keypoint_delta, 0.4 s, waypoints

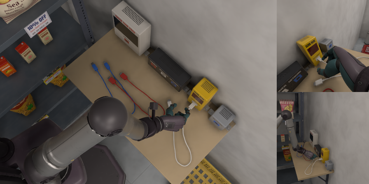R 168 1193 332, 32 62 72, 93 -5 -37, 20, tips 15 22 125, 15 71 125, 7 44 74, -10 40 66, -21 39 59. Camera 1275, 0 95 32, 100 0 0

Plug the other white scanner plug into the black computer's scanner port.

R511508504418537462414538498t500500500i500500500m500500500r500501500l500500500
